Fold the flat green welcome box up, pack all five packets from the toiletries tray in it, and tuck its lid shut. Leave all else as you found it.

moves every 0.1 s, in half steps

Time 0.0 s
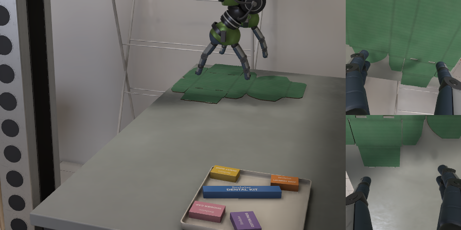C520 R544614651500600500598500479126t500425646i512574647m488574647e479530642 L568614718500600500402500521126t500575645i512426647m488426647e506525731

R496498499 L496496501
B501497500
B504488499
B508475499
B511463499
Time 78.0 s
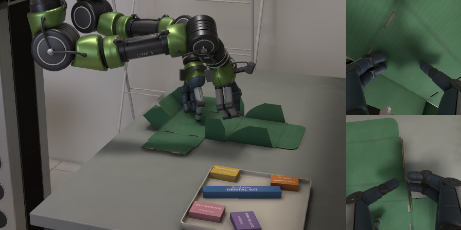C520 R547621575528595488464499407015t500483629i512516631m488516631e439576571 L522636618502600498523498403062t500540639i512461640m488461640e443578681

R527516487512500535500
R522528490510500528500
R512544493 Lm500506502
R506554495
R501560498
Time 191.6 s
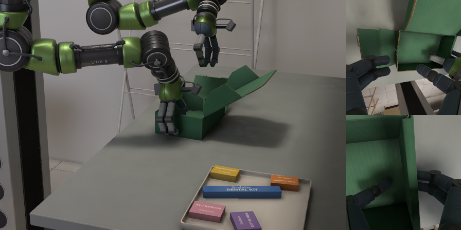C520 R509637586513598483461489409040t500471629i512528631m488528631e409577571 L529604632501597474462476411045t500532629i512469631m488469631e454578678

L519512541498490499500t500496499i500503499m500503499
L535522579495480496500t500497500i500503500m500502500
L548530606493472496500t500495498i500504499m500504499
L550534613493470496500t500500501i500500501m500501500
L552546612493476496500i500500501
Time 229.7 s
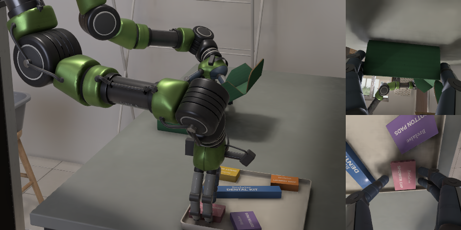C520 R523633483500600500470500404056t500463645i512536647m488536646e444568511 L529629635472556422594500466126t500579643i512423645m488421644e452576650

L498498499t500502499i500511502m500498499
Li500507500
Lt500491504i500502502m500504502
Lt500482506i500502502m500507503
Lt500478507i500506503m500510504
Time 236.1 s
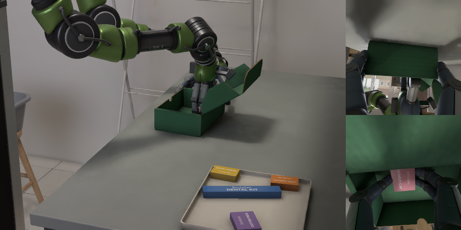C520 R529631617499600499462499407039t500472645i512528646m488528646e448566557 L529629635472556422594500466126t500574645i512428647m488424645e452576650

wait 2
Lm500506502
hold
Rt500509498i500491498m500492498
Rt500503500i500497500m500497500
Rt500499500i500501500m500501500
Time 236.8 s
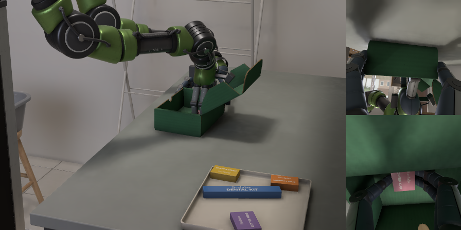C520 R528634617500600500462500407040t500471645i512528647m488528646e448566557 L529629635472556422594500466126t500574645i512428647m488425645e452576650

Rt500498500i500502500m500502500
Rt500497500i500503500m500503500
Ri500503500m500503500
Rm500502500
hold
R498494499i500502500
R498470499t500499499
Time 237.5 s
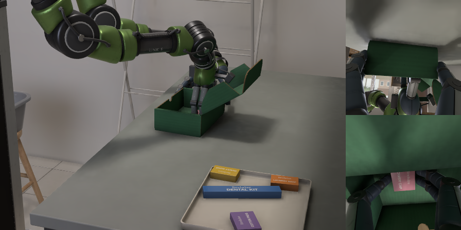C520 R528633617500600500462500407048t500468645i512532647m488532646e448566557 L529629635472556422594500466126t500574645i512428647m488425645e452576650

R498446499
R498450499t500499500
R499472498m500501500
hold
hold
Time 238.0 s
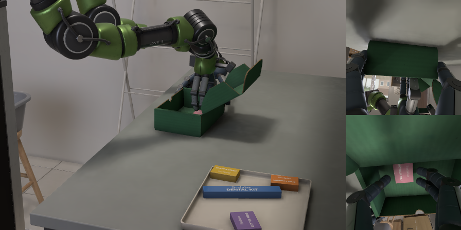C520 R529626617500600500462500407049t500466645i512533647m488533646e447566557 L529629635472556422594500466126t500574645i512428647m488425645e452576650

hold
R496456499t500496500i500503500m500504500
R492418493500502500500
R467412469500510500500i500503500
R441440439500518500500
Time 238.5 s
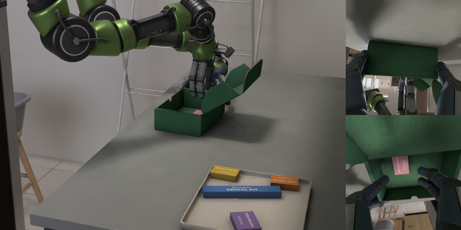C520 R526615614500600500459500409056t500463645i512536647m488536646e445567556 L529629635472556422594500466126t500574645i512428647m488425645e452576650

R422470412500526500500
R418486396500530500500
R426496386499530502500
R439500377499532502500
R457500372499532502500
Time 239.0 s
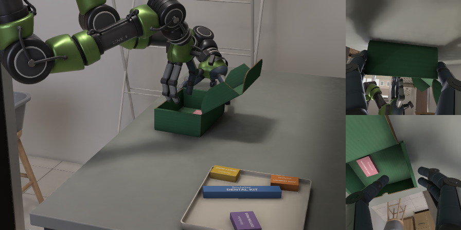C520 R511612590500600501440501420057t500463645i512536647m488536646e425576542 L529629635472556422594500466126t500574645i512428647m488425645e452576650

R474500369498532499500
R492500366498530499500
R503500365498528499500
R515500365499526502500
R526500366498526501500
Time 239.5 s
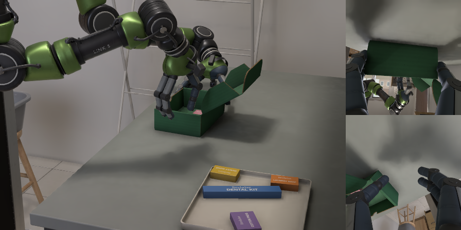C520 R511612560500600501423500436057t500463645i512536647m488536646e415578535 L529629635472556422594500466126t500574645i512428647m488425645e452576650

R535500369498524499500
R539500370498524499500
R543500371498524499500
R544500373498524499500
R546500374498524499500
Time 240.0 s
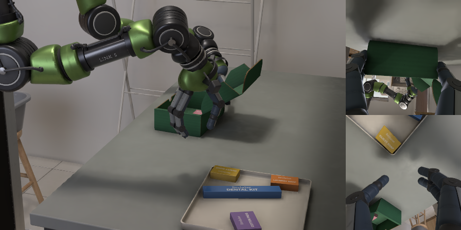C520 R520612532500600501413500451057t500463645i512536647m488536646e420577532 L529629635472556422594500466126t500574645i512428647m488425645e452576650

R546502374498522499500
R547506372498522499500
R546510374498522499500
R546512374498524499500
R544514373498524499500
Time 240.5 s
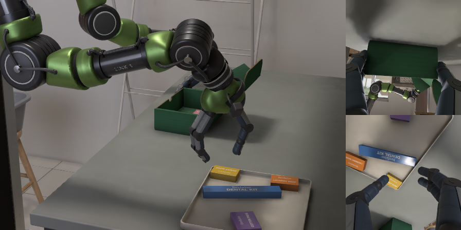C520 R530614506500600500406500466057t500463645i512536647m488536646e433574525 L529629635472556422594500466126t500574645i512428647m488425645e452576650

R540516372498524499500
R538516374498524499500
R534516372498524499500
R530516379499524498500
R519510416
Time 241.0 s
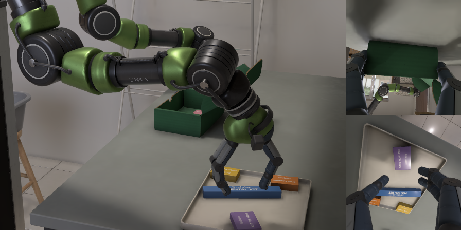C520 R539618478499600500401499484057t500463645i512536647m488536646e445568514 L529629635472556422594500466126t500574645i512428647m488425645e452576650

R508504459
R500500492498502499500
hold
hold
R498524501
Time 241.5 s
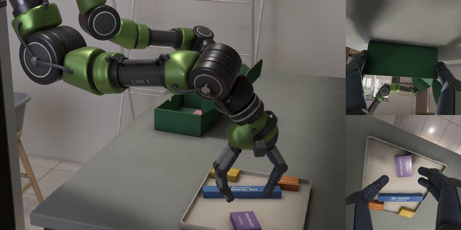C520 R540619473500600500401500487057t500463645i512536647m488536646e447567512 L529629635472556422594500466126t500574645i512428647m488425645e452576650

R498550501500502500500
R498562501
R498556501
R498546499501502498500
R498540501
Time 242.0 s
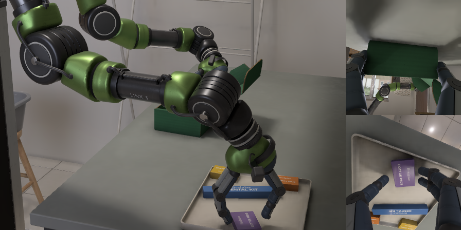C520 R540631473500600500401500489057t500463645i512536647m488536646e447567512 L529629635472556422594500466126t500574645i512428647m488425645e452576650

R498526501
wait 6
R498500501
hold
hold
Rt500505500i500495500m500495500
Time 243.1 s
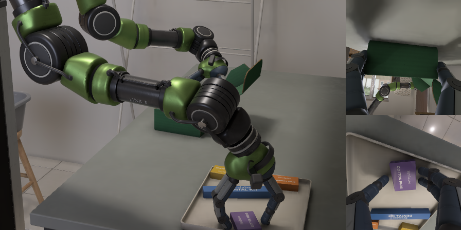C520 R540634473500600500401500489056t500463645i512536646m488536646e447567512 L529629635472556422594500466126t500574645i512428647m488425645e452576650

hold
hold
Rt500504500i500495500m500495500
Rt500504500i500495500m500495500
Rt500504500i500495500m500495500
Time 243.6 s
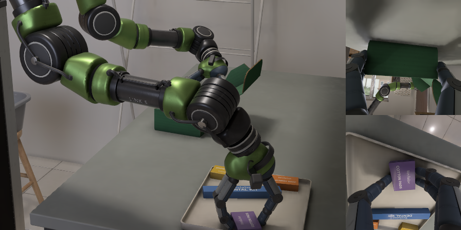C520 R540634473500600500401500489044t500469645i512530647m488530647e447567512 L529629635472556422594500466126t500574645i512428647m488425645e452576650

Rt500504500i500495500m500495500
Rt500499500i500495500m500501500
Rt500504499i500497499m500497499
Rt500509498i500494499m500493499
Rt500514497i500491498m500490498
Rt500513497m500490498
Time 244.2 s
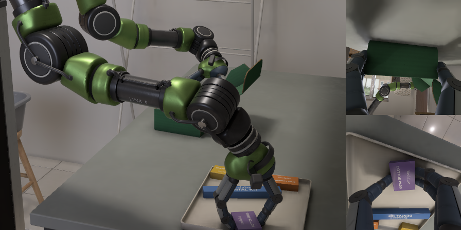C520 R540634473500600500401500489040t500471645i512529646m488529646e447567512 L529629635472556422594500466126t500574645i512428647m488425645e452576650

R498478501t500513497i500489498m500489498
R498440501
R496406505
R492392519500498500500
R486408546499492502500
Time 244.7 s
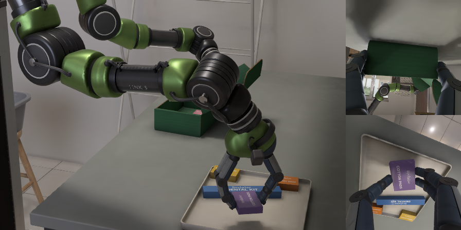C520 R540621474501600500401501489039t500472645i512528647m488528647e445568513 L529629635472556422594500466126t500574645i512428647m488425645e452576650

R477436579499482502500
R469466603500476500500
R465486617502474501500
R464496621502474501500
R461498622502472501500
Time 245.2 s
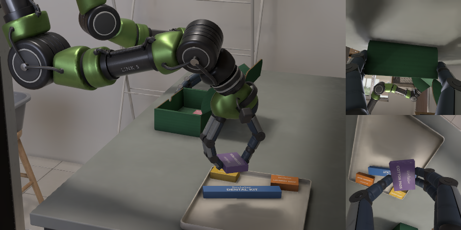C520 R534612496500600500404500472039t500472645i512528647m488528647e437573522 L529629635472556422594500466126t500574645i512428647m488425645e452576650

R460500620500474500500
R460500620500474500500
R460500620502474501500
R458500619502474501500
R458498619502474501500
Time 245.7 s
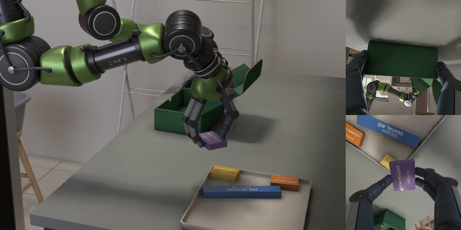C520 R526612520500600499411500455039t500472645i512528647m488528647e426576530 L529629635472556422594500466126t500574645i512428647m488425645e452576650

R460498620502474501500
R462498620502474501500
R464500621502474501500
R466500621502474501500
R468500622502472501500
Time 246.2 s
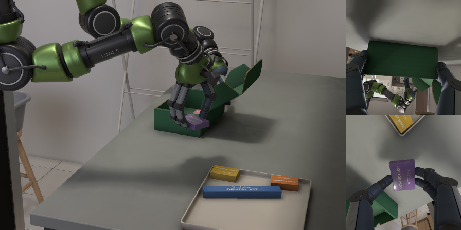C520 R517612547500600499422500438039t500472645i512528647m488528647e419577534 L529629635472556422594500466126t500574645i512428647m488425645e452576650

R472500623502472501500
R476498622500472500500
R480498623502472501500
R486500625502470501500
R490500624502468501500
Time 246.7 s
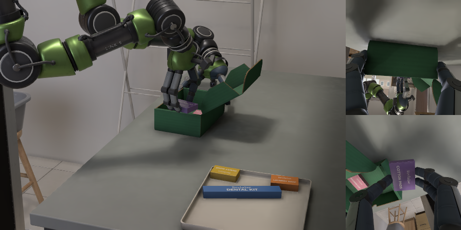C520 R512612578500600499439499421039t500472645i512528647m488528647e421577538 L529629635472556422594500466126t500574645i512428647m488425645e452576650

R498500625502468501500
R502502626502468501500
R506504625502468499500
R506504600502474499500
R503502559
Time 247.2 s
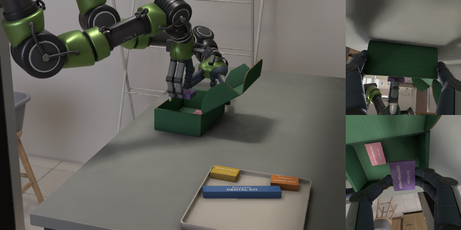C520 R512613606500600499460499409039t500472645i512528647m488528647e432574547 L529629635472556422594500466126t500574645i512428647m488425645e452576650

hold
hold
hold
hold
hold
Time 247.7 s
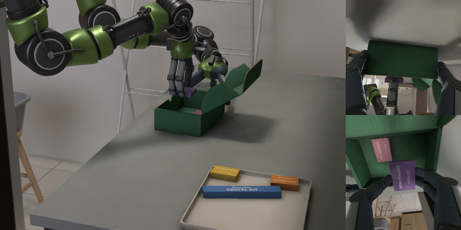C520 R513613608500600500462500408039t500472645i512528647m488528647e433573549 L529629635472556422594500466126t500574645i512428647m488425645e452576650

hold
R499498498
R499498496
hold
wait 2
R496532499
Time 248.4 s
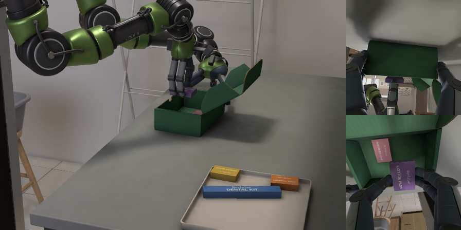C520 R513613608500600500462500408039t500472645i512528647m488528647e433573548 L529629635472556422594500466126t500574645i512428647m488425645e452576650

R494564500500502500500
R494590500
R496588499
R496574499 Lt500489504i500513504m500507503
R499552498
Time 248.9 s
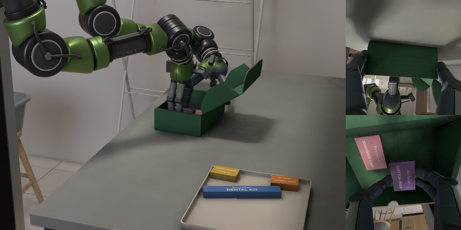C520 R512630608499600500461500408039t500472645i512528647m488528647e431574548 L529629635472556422594500466126t500574645i512428647m488425645e452576650

R498528499501502498500
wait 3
Rt500509498i500492498m500492498
Rt500503499i500497499m500497499
Rt500499500i500501500m500501500
Rt500498500i500502500m500502500
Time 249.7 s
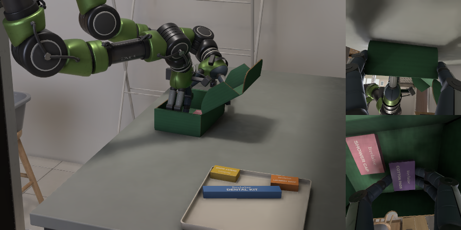C520 R512634608500600500460500408042t500470645i512529647m488529647e431574548 L529629635472556422594500466126t500574645i512429647m488425645e452576650

Rt500497500i500503500m500503500
Rt500497500i500504500m500504500
Ri500503500m500503500
Rt500498500
R499492498
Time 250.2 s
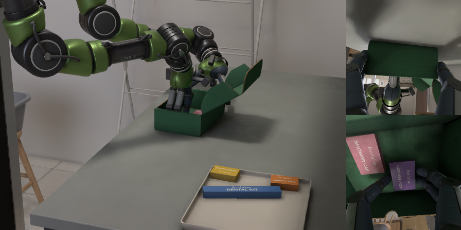C520 R512634608500600500460500408049t500467645i512533647m488533647e431574548 L529629635472556422594500466126t500574645i512429647m488425645e452576650

R499460498
R499422498
R497396495
R494394486
R489420453497498503500
